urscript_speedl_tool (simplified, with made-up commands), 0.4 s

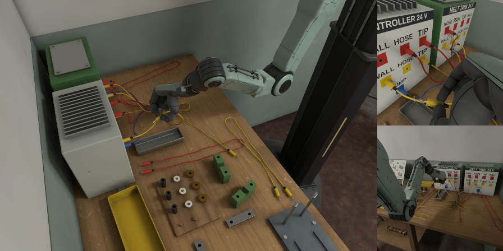R -106 686 657, -32 90 -31, -69 1 73, 0, tips 22 40 129, 25 63 130, 8 54 76, -14 52 67. Base. Camera 827, 0 74 67, 100 1 0

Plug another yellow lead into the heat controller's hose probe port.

speedl(in_tool([0.076, 0.108, 0.064, -0.28, 0.00, 0.58]), a=5)
rq_move(255)
set_thumb([0.000, 0.000, 0.000])
set_index([0.000, 0.000, 0.000])
set_middle([0.000, 0.000, 0.000])
set_ring([0.000, 0.000, 0.000])
set_base([0.000, 0.000, 0.000])
